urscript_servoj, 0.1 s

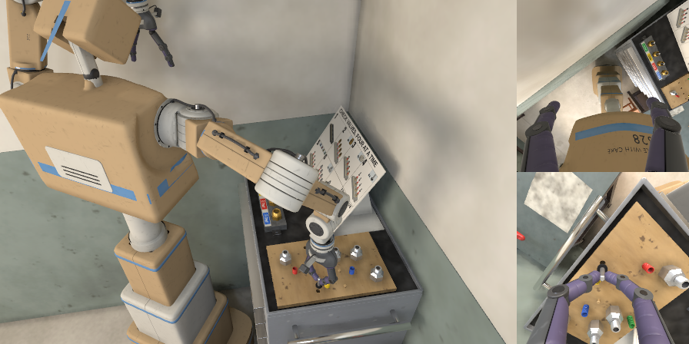R joints 74 119 -122 108 -44 -6 4, 30 -596 74, 0 0 -100, 34 94 0, 4, tips 0 -11 145, 0 9 146. L joints 167 -5 -128 87 -42 78 -79, 296 60 535, 0 0 -100, 0 -100 0, 126, tips 0 75 146, 0 -74 147. Torso joints 756. Base. Camera -552 -729 941, 69 36 -63, 42 -91 -6
servoj([1.2979, 2.0748, -2.1369, 1.8776, -0.7608, -0.0984, 0.0739]) # right
rq_move(248) # right
set_thumb([0.000, -0.011, 0.145]) # right
set_index([0.000, 0.009, 0.146]) # right
servoj([2.9089, -0.0794, -2.2290, 1.5170, -0.7287, 1.3685, -1.3814]) # left
rq_move(0) # left
set_thumb([0.000, 0.075, 0.146]) # left
set_index([0.000, -0.074, 0.147]) # left
set_torso([0.756])
set_base([0.000, 0.000, 0.0000])

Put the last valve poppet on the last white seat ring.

servoj([1.2659, 2.0887, -2.0269, 1.9789, -0.8444, -0.1299, 0.1569]) # right
rq_move(255) # right
set_thumb([0.000, -0.002, 0.141]) # right
set_index([0.000, -0.006, 0.139]) # right
servoj([2.9091, -0.0775, -2.2294, 1.5189, -0.7287, 1.3676, -1.3821]) # left
set_base([0.000, 0.000, 0.0003])
